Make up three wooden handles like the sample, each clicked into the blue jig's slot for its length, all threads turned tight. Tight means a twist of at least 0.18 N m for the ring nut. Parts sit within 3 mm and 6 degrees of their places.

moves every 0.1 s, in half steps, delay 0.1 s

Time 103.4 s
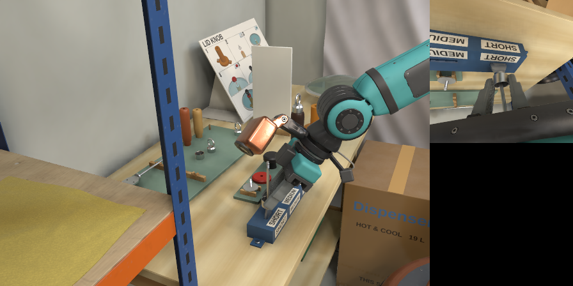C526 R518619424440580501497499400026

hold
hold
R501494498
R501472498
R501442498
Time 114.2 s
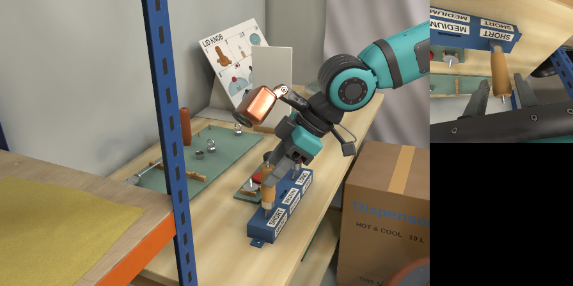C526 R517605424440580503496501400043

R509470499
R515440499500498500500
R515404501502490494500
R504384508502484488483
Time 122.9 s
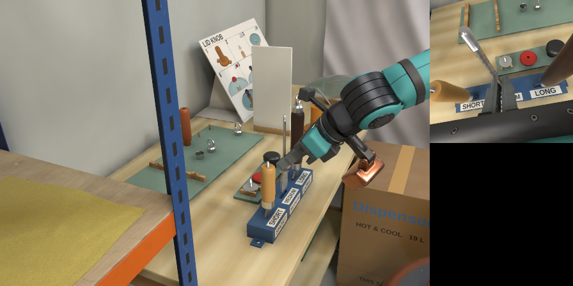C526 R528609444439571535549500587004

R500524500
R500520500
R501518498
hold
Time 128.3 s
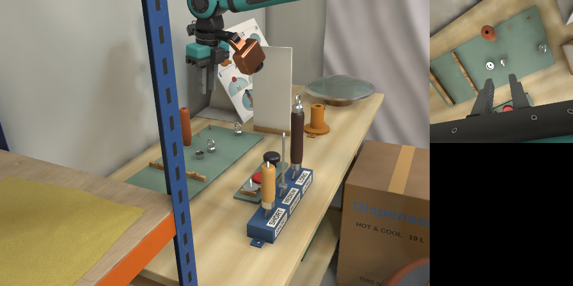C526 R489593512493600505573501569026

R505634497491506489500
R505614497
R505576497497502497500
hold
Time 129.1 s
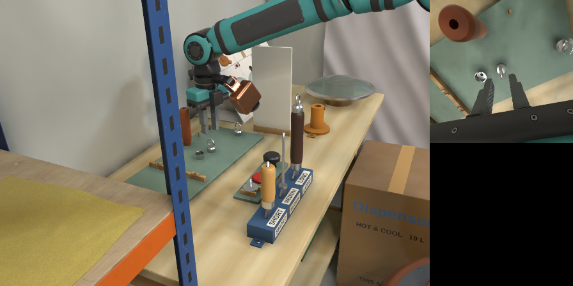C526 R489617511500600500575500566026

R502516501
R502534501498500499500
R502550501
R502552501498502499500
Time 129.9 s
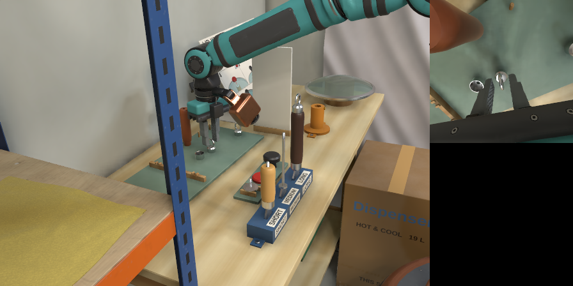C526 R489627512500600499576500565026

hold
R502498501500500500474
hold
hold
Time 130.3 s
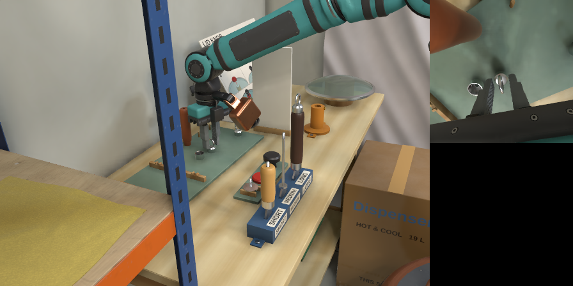C526 R489629512500600499576500565014

hold
R503492499
R504470493
R508442482500504500500
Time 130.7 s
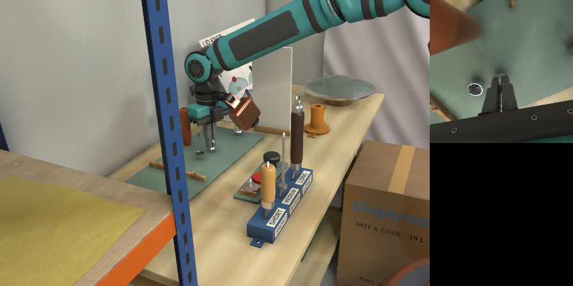C526 R489628512500600499576500565004

R519426449500514500500
R530424415500524500500
R539432387500532500500
R544436373500534500500
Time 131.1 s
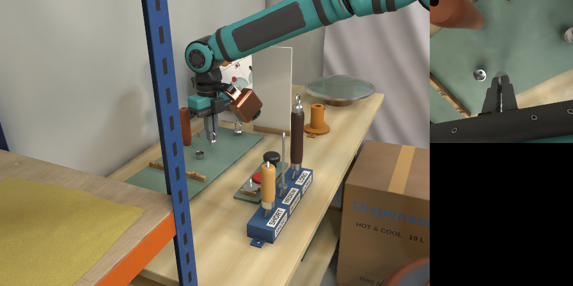C526 R491620506501600499579500561004

R545440368500536500500
R545440368500536500500
R546440366500536500500
R545438368499536502500
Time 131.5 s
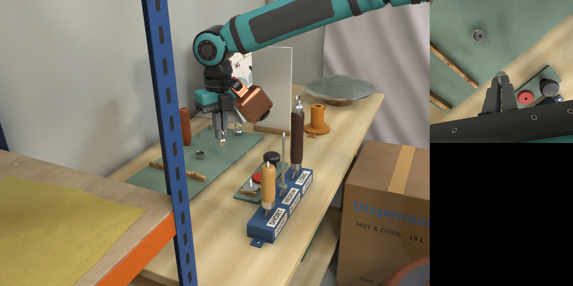C526 R498610484500600500590499543004

R548440366497536501500
R547438368497538501500
R548440366498538499500
R546440366498538499500
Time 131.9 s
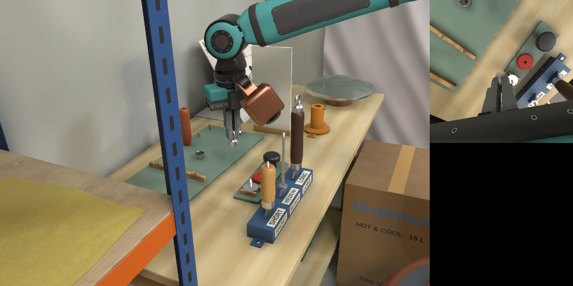C526 R505601464500600500597500525004

R546440366500536500500
R546440366500536500500
R546438366500536500500
R545442369497536501500
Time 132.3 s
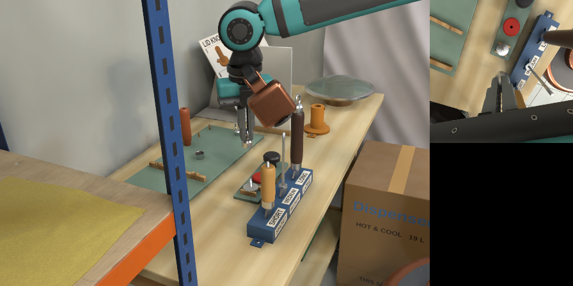C526 R512592443500600501600500505004

R539464388497532501500
R531490411497524501500
R521504444498516499500
hold
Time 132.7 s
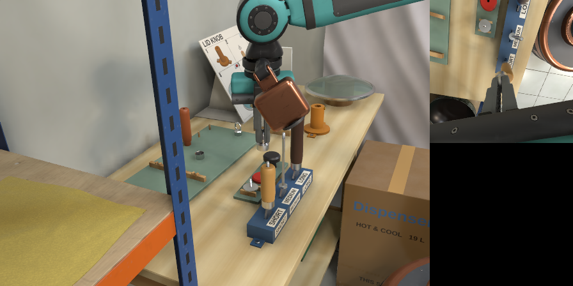C526 R517587428500600501599500490004

R506502487
hold
hold
hold
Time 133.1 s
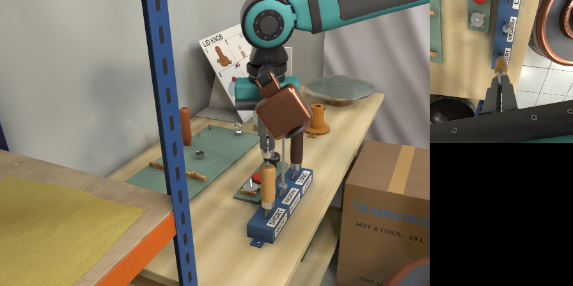C526 R519588424500600500599500486004

R502506501
R501514503
R501520503
R501522503
R502520501
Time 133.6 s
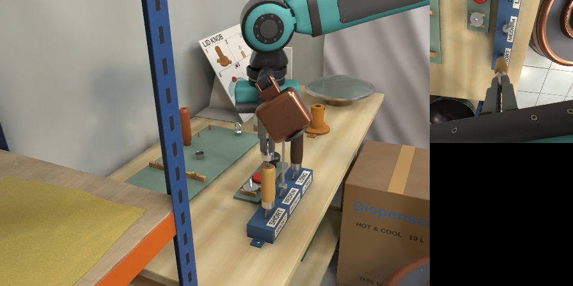C526 R518590424500600500599500486004

R502518501500506500500
R503512499500544500500
R503506499500588500500
R500502500502624501500
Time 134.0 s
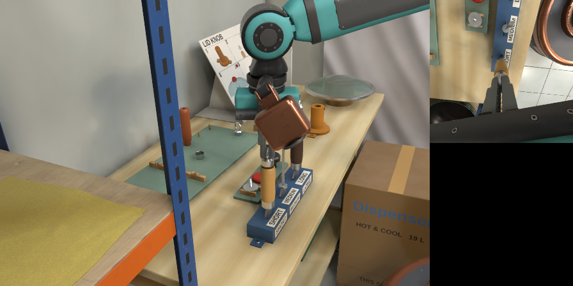C526 R519593425500600500598500482004

R500502500500642500500
R500502500500648500500
R500502500502650501500
R500502500502650501500
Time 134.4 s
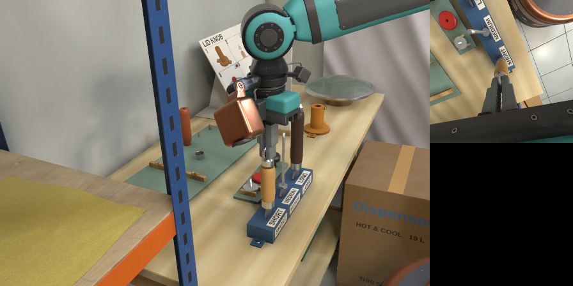C526 R519593425500600500558499418004

R500502500502650501500
R500502500500652500500
R500502500500652500500
R500502500500652500500
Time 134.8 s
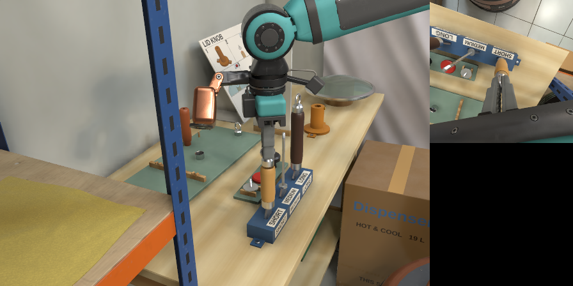C526 R519593425500600500482500402004

R500502500500652500500
R500502500500652500500
R500502500500652500500
R500502500500650500500
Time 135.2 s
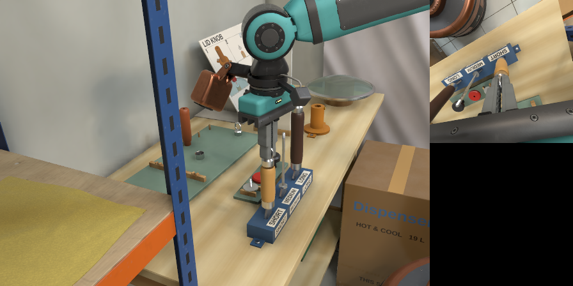C526 R519593425500600500417500444004

R500502500500650500500
R500502500500650500500
R500502500500652500500
R502502501500652500500
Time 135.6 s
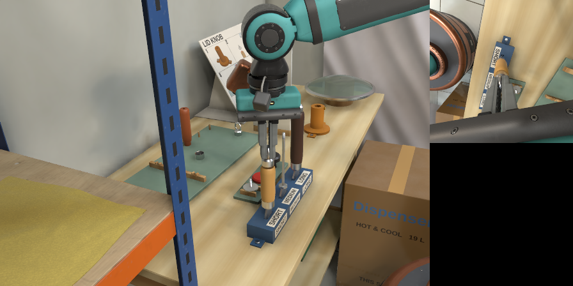C526 R519593424500600500400500510004

R502502501500652500500
R502502501500652500500
R500502500500644500500
R500500500500608500500
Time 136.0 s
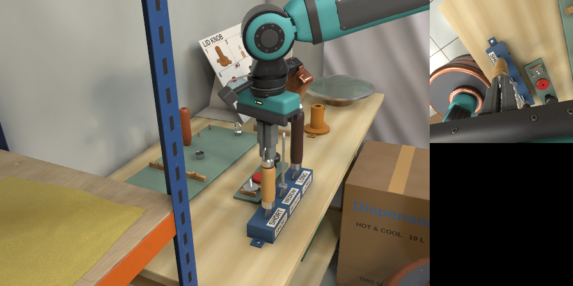C526 R519593425500600500446500584004

hold
hold
hold
hold
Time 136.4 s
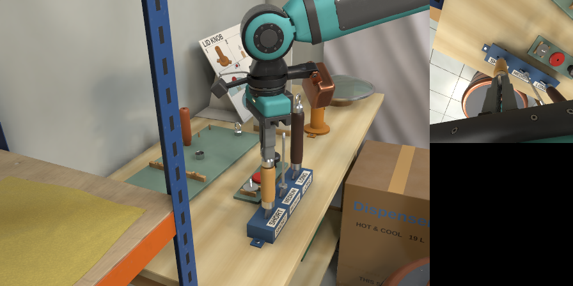C526 R519593425501600500479500598004

hold
hold
R502500501499500502533
hold
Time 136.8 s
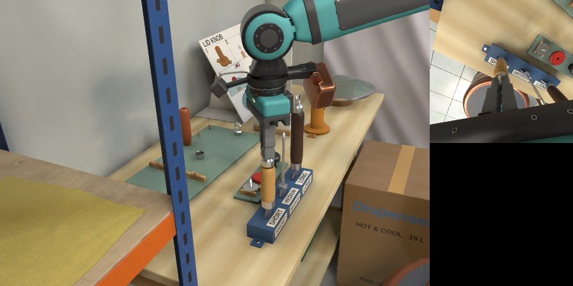C526 R518593425500600500480500598017

R503498499
hold
R503496499500476500500
R502496501500432500500
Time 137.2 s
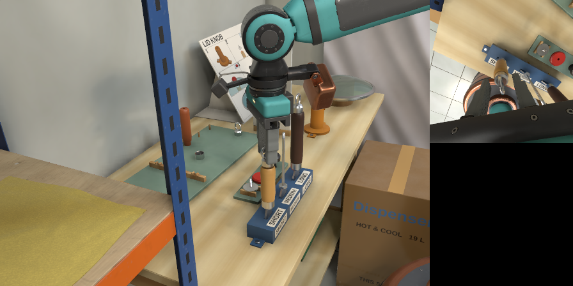C526 R518593424500600500478500598037

R502498501500388500500
R502498501500360500500
R503498499500348500500
R503498499500344500500
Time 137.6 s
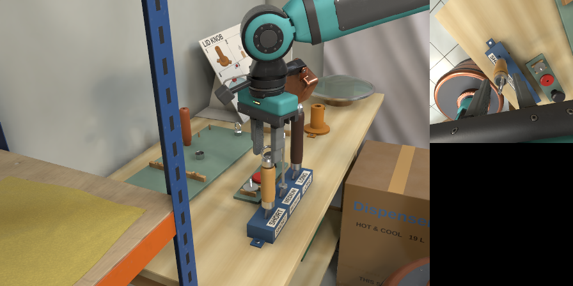C526 R518593425500600500432500573037

R503498499499342502500
R502498501499342502500
R504498501499342502500
R504496501501342503500
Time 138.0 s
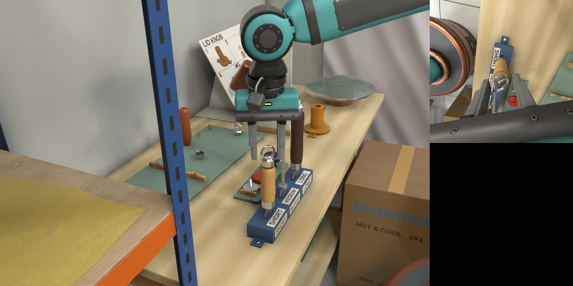C526 R518593424501600500401500488037

R504496499501342503500
R503496499499342502500
R503498499500344500500
R502498501500344500500
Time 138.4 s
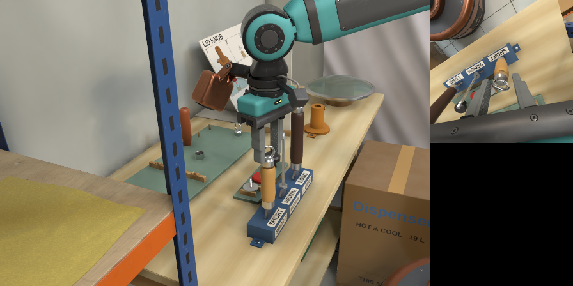C526 R519593424500600500434500425037

R502498501500344500500
R502498501500342500500
R502498501500342500500
R502498501498342499500
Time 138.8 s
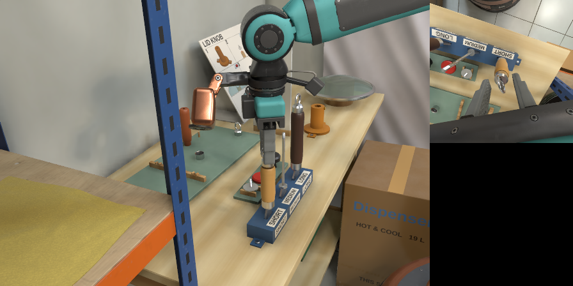C526 R518593424500600501522501402037

R503498499498342499500
R503496499498342499500
R503496499500342500500
R502496501500344500500
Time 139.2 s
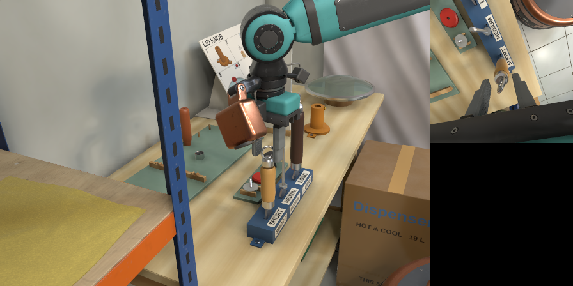C526 R518593424500600500587500451037

R502498501500344500500
R502498501500344500500
R502498501500342500500
R504498499500342500500
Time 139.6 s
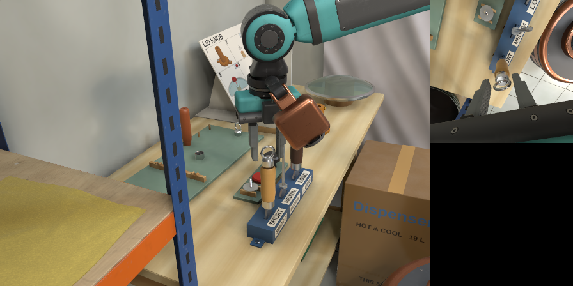C526 R518593424500600500598500521037

R504498499500342500500
R503498499501342498500
R502496501501368498500
R502496501500412500500
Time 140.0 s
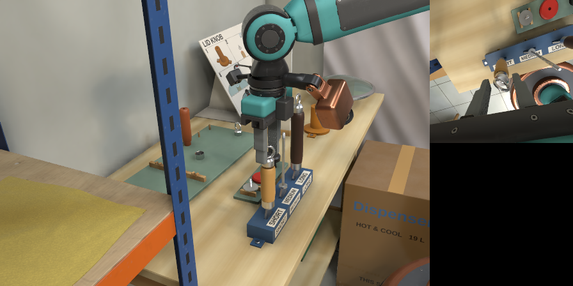C526 R518593424500600500542500591037

R502498501500456500500
hold
R503498499500496500463
hold
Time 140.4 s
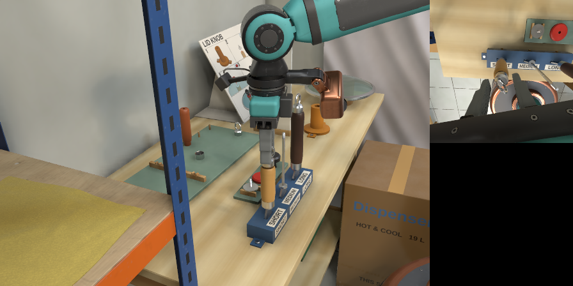C526 R518593425500600500523500597036

hold
hold
hold
hold
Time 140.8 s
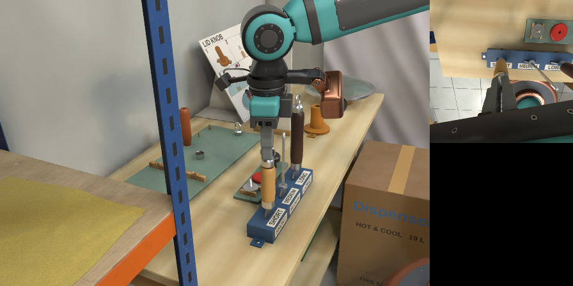C526 R518593425500600500524500597004

R502498501500524500500
R502498501500568500500
R502498501500612500500
R503498499500640500500
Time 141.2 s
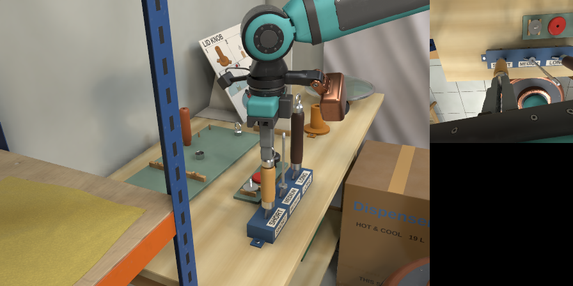C526 R518593425500600500540500592004

R503498499500652500500
R503498499500656500500
R503498499500658500500
R503498499500658500500
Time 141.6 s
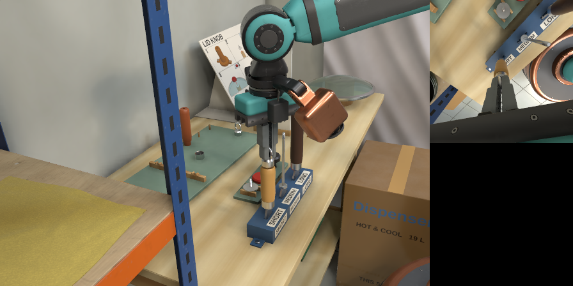C526 R519593425500600500597500526004

R503496499500658500500
R501496498500658500500
R501496498500658500500
R501496498500658500500
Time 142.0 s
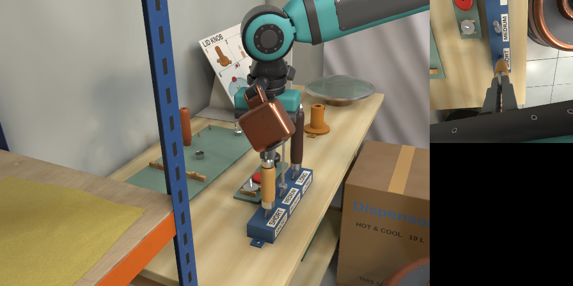C526 R519593425501600500584499445004

R501496498502658501500
R500496500502656501500
R500496500502656501500
R500496500500658500500
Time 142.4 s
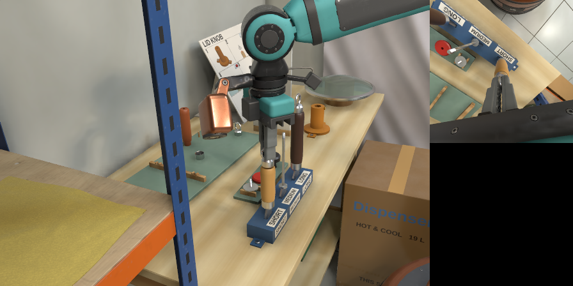C526 R519593425500600500526500404004

R500496500500658500500
R500496500500658500500
R500496500500658500500
R500496500500658500500
